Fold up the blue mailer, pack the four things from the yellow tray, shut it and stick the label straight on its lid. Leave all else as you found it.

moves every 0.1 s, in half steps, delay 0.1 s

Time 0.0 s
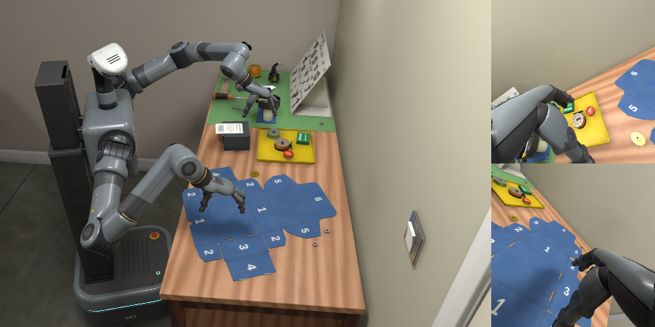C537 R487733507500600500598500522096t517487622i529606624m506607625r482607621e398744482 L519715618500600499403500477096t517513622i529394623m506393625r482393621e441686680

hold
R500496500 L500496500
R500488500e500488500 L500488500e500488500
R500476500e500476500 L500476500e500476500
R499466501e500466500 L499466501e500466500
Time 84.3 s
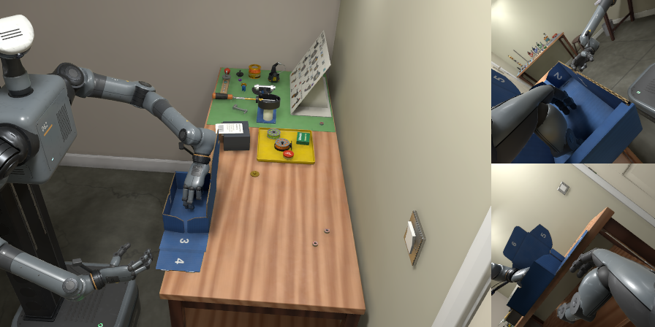C537 R418779500542492591591497458065t517506623i527587625m506587624r487540567e303740481 L459767553501600499524501597062t517493624i527414625m506414625r487459566e406709635

R507502502t500503500i500497500m500498500
R531502505500502500500t500509500i499492500m500492500e517506483
R559498509500506500500t500513500i499488500m500488500e533512474
R572498511499508501500t500512500i499489500m500488500e540516476
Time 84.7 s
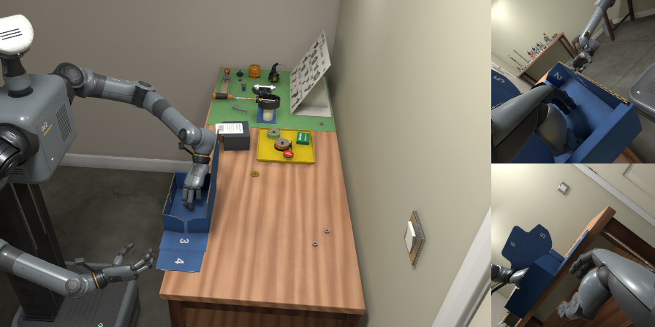C537 R422779500543492590590496457055t517511623i527582625m506582624r487540567e304740480 L459767553501600499524501597062t517492624i527414625m506414625r487459566e406709635

R570496510499508501500t500507500i500497500m500497500r500500499
R553484506497508500500t500498500i500499500m500499500r500500499
R534468505494508500500t500501500i500498500m500498500r500499500 L497534505
R518458503490508498500t501509498i499494499m500494498r500500499
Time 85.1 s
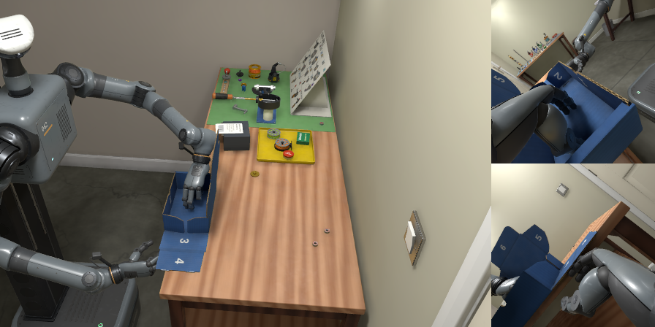C537 R434776502548494587587495452041t517518624i526576625m506576624r487540566e312743477 L459767553500600499524500597062t517493624i527414625m506414625r487459566e406708635

R511454501486506496500t502524495i499488498m500488497r500500497
R510458499479500494500t502530491i499485496m500485495
R509462498469494490500t499493502i500503501m500503502r500500502 Lt501495500
R510468499465490488500i501509502m500509503r500500503e503486449
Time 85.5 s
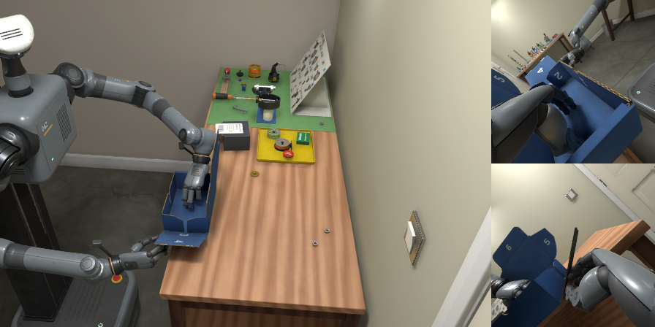C537 R436767501550504587586485451003t519542618i525562622m506562621r487540564e309741473 L459767553500600499524501597062t517493624i527414625m506414625r487459566e406708635

R513470499467488487500i501514503e509488447
R516474500470486484500i501510502
R520480501473484481500 Lt501494500
R522484504476482479500i500504500 Lm500499500
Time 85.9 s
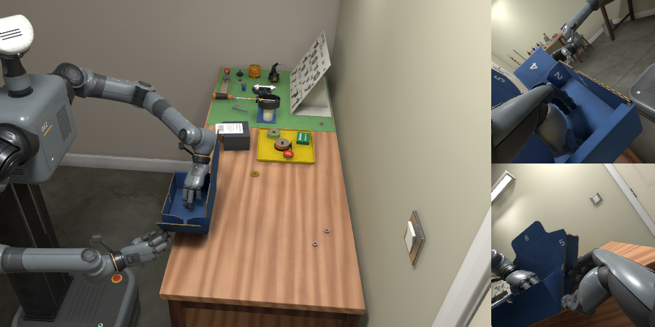C537 R438761501543520588587465466036t517521624i526575625m506573624r487540567e311739463 L459767553500600499524501597063t517493623i527414625m506414625r487459566e406709635

R524486503477480477500i500502500
R525486502480478478500i500501499
R527486503479478479500i500500499
R527486503477480477500 Li500501500
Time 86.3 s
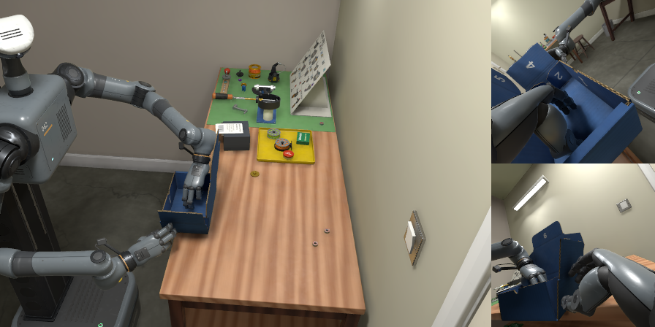C537 R442757502533528590583446487037t517521624i526576625m506573624r487540567e319741461 L459767553500600499524501597063t517493623i527413625m506414625r487459566e405709636

R528484505479480476500i500500501 Lt501494501
R529484509482478476500i500500501
R532486509480480478500
R532486509479480476500
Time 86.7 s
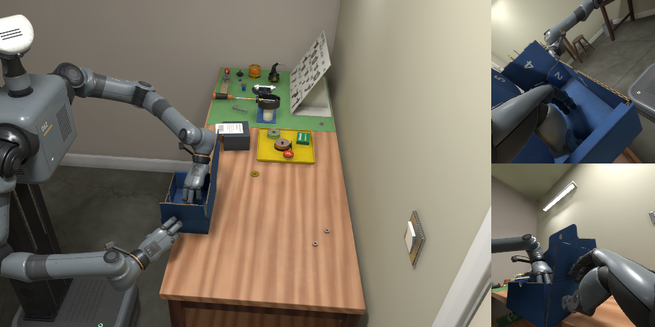C537 R447753503524538589570429511036t517521624i526573625m506573624r487540567e334743457 L459767553500600499524501597063t517493623i527414625m506414625r487459566e405709636

R529484512479480476500i500501500
R521484521477480477500i500501500 Lt502494501
R512486529474482480500i500501500e535488477
R506486534474482480500i500501500
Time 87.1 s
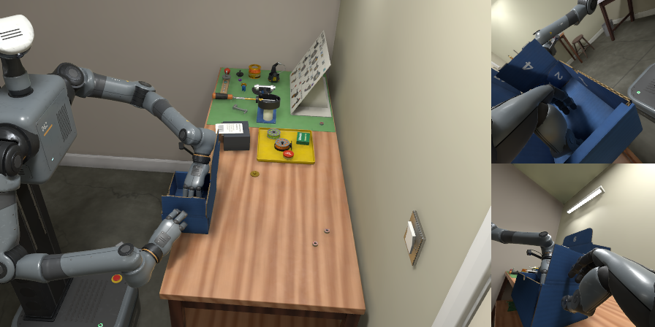C537 R451750506519548585555423531036t517521624i526573625m506573624r487540567e342742455 L459767553500600499524501597063t517493623i527414625m506414625r487459566e405709636

R502486536473484481500i500501500 Lt501494501
R504492534470484487500
R504502529466482492500 Li500499500
R506508522466482498500 Lt501493501
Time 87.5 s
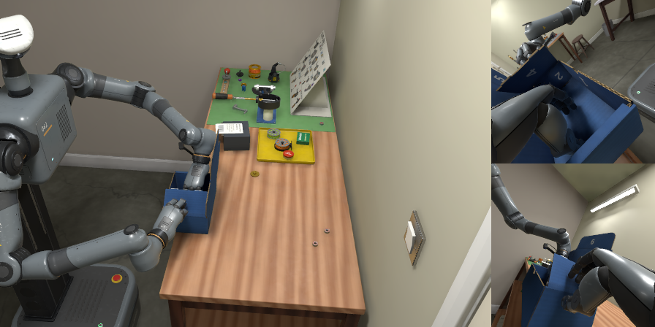C537 R450747512516564575540426554035t517521624i526572624m506573624r487540567e348739449 L459767553500600499524501597063t517493624i527414625m506414625r487459566e406709635

R506512519467484499500
R505514517466482501500
R505516517464482502500i500499500m500501501
R506516516463484501500
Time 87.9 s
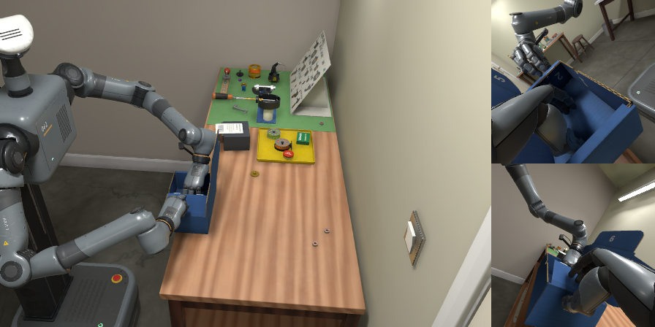C537 R450749515509580559530442575036t517521624i526574625m506572624r487540567e357734444 L459767553501600499524500597063t517493624i527414625m506414625r487459566e406709635

R505516514465484499500
R505514512465484499500m500500501
R505514512466484501500
R504516510466484501500
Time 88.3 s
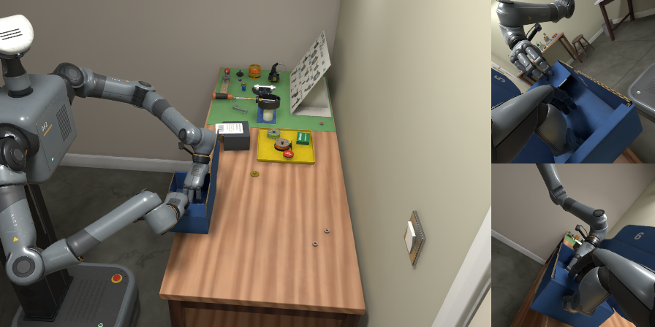C537 R450752517504593536520464591036t517521624i526573625m506574625r487540567e367728441 L459767553501600499524500597063t517493624i527414625m506414625r487459566e406708635

R505518509465486499500 Lt502494500
R505520509463488498500
R504520507463490498500t500501499
R504518507463490498500m500499500
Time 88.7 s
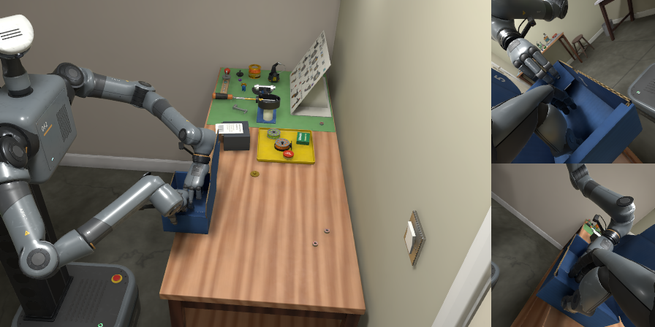C537 R450755518503599510510490599036t517520624i526572625m506574625r487540567e376722441 L459767553501600499524500597062t517492624i527414625m506414625r487459566e405708636

R504518507463492495500
R502518506462492493500m500499500
R502518506465492494500t500500501i500502501
R504516504478496496500i500503501
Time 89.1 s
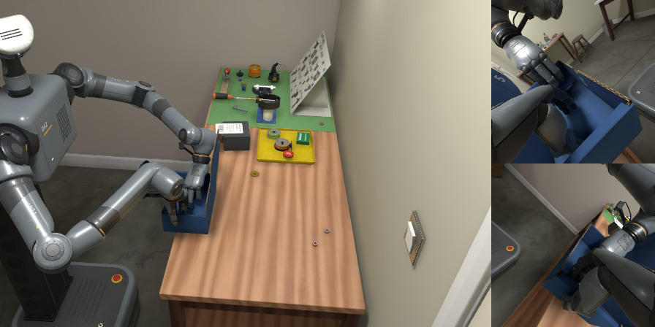C537 R450757518508598479503520598034t517521623i526571624m506573625r487540567e386718444 L459767553501600499524501597062t517492623i527414625m506413625r487459566e406709635

hold
hold
Lt501495501
R506506500t500504500i500501500m500497500
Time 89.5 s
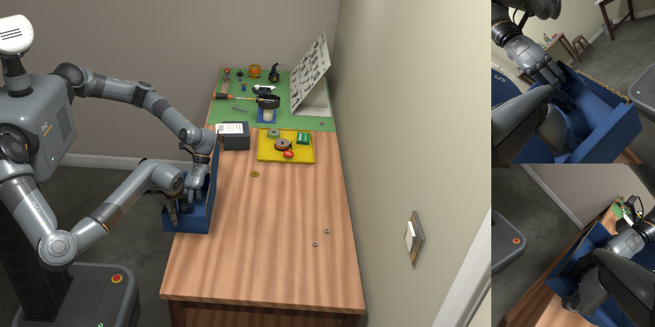C537 R450758518509597476503524597035t517521624i526572625m506572625r487540567e387717444 L459767553501600499524501597062t517492623i527414625m506413625r487459566e406709635

Rt500507500i500499500m500494500
hold
Rt501508498i500496499m500496498r500500499
Rt501509498r500500498 Lt502495500
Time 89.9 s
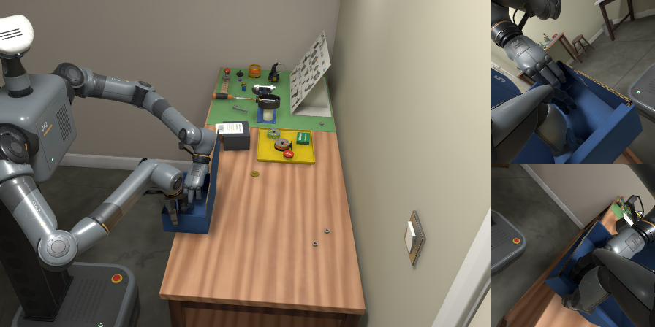C537 R450758517509597476503524597030t517524624i526571625m506570625r487540567e386717444 L459767553500600499524501597063t517493624i527414625m506413625r487459566e406709635

R504506499507500502500t501511497i500494499m500494498r500500497
R506504498514500504500t501512498r500500497
R504502496517500504500t501512497i500494499m500495499
R506502495515500502500t501512497r500501498
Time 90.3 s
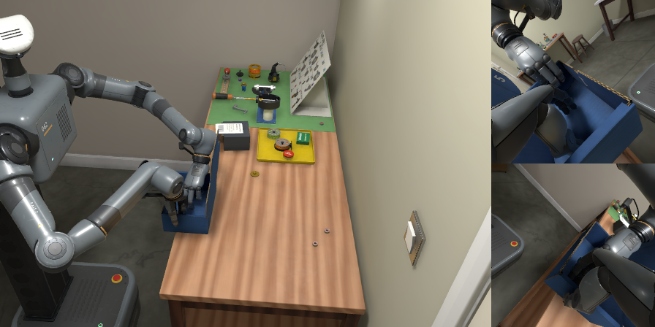C537 R450758517508598482503518598024t517527623i525568624m506567624r487540564e385718443 L459767553500600499524501597063t517493623i527414625m506413625r487459566e406709635

R506502495517500501500t501512497i500494499m500495498
R506502495518500503500t502512497i500493499m500494498 Lt501494501
R504502496518500503500t501512497i499493498r500500499 Lm500501500
R506500495515500502500t502513497i499492498m500494498
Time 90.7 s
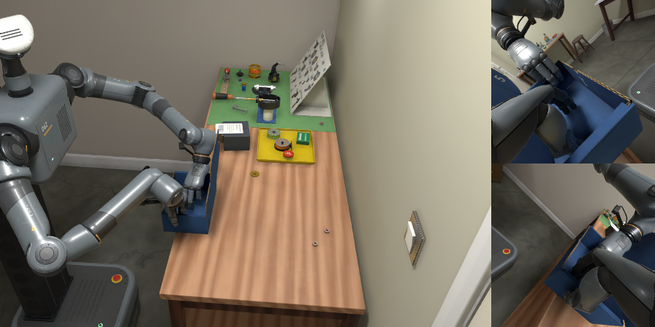C537 R450758516507600494502506600018t517531622i525566624m506565624r487541562e381719441 L459767553500600499524501597063t517493623i527414625m506413625r487459566e406709635

R506500495515500502500t502513497i499492498m500494498r500500499
R506500495515502502500t502513496i499491498m500492497r500500499
R506500495517502501500t502514496i499490498m500491497
R507500493517500501500t502515495i499489497r500500499
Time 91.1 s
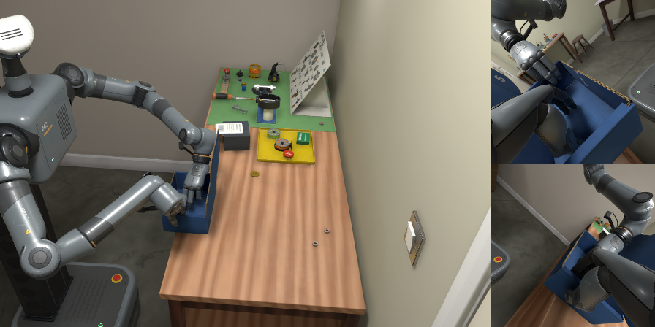C537 R450758515506600506503494600015t517533622i525566624m506564624r487541561e377720440 L459767553500600499524501597063t517493623i527414625m506414625r487459566e406709635

R506500495t502516495i499488496m500490496
Rt502517495i499487496m500488495
Rm500487495r500501499
Rt503518493i499486495m500487494
